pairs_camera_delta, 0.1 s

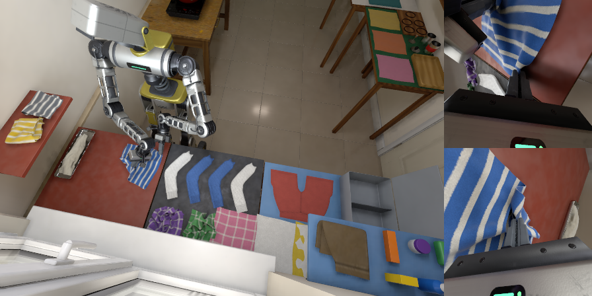R -507 96 1234, -59 56 58, -70 0 -71, 2. L -366 25 1290, -20 93 32, 17 -29 94, 3. Base. Camera 1980, 2 -44 -90

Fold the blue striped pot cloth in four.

R: position x=-3 y=-1 z=-4 rotation rx=-0.8 ry=-2.8 rz=+1.3 grip=+1 | L: position x=+0 y=+0 z=+0 rotation rx=-0.1 ry=+0.0 rz=+0.0 grip=-3 | base forward=+0 left=+0 turn_left=+0.0
